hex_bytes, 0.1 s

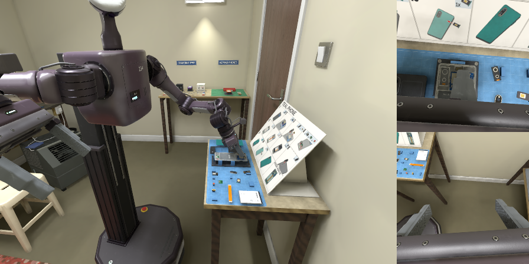R -227 183 266, 64 77 3, 8 -3 -100, 110. L 201 482 783, 54 84 -5, -8 -1 -100, 0. Base. Camera 535, -1 42 91, 100 2 0

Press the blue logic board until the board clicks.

7F97FE7F880080080000081180F7DB7B680F85BA2E800800800
